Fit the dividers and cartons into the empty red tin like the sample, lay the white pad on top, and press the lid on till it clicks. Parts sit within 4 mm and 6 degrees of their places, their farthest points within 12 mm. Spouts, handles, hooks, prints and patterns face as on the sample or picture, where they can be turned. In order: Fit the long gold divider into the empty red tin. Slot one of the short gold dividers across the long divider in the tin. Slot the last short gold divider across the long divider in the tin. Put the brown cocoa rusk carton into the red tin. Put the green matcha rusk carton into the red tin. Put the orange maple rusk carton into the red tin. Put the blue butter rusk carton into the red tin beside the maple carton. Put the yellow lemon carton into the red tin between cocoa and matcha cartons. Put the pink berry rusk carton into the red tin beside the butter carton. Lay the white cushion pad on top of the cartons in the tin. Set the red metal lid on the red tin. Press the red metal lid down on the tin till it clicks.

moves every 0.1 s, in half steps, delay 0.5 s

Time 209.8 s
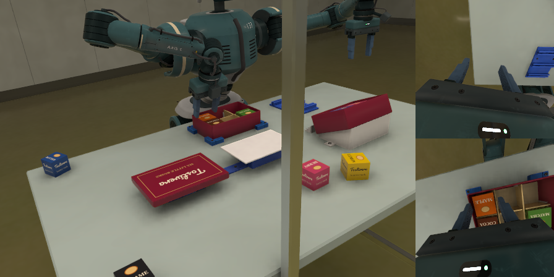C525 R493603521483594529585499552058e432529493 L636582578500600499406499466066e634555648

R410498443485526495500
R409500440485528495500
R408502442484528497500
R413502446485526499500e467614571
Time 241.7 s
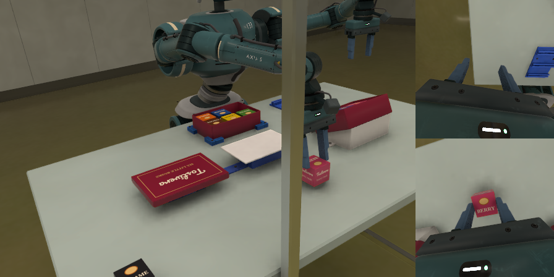C525 R557603431511598483415500448049e493541486 L636581578500600500406499466066e634555648

R513454589e472444520
R515476601
R513492606
R515498607
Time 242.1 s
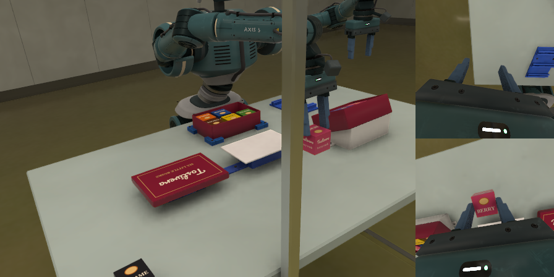C525 R558586435511598483415500448049e491532488 L636581578500600500406499466066e634555648

R515500609e494464523
R516500610
R515500609
R515500609
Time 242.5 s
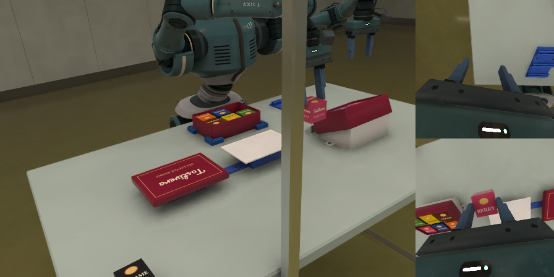C525 R560575456510598483414500449049e485520492 L636582578500600500406499466066e634555648

R515500607e517470531
R515500607501500498500e521468537
R515500609
R515500609
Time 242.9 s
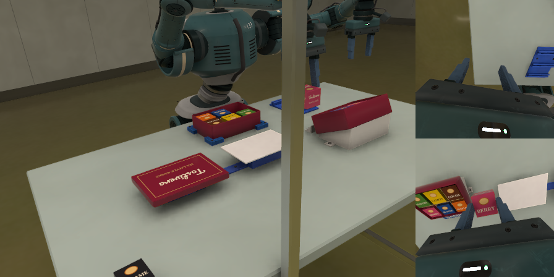C525 R563575480510598483414500449049e484512496 L636582578500600500406499466066e634555648

R515498609
R515498607e537478547
R515500607e539478552
R515502607e539484552
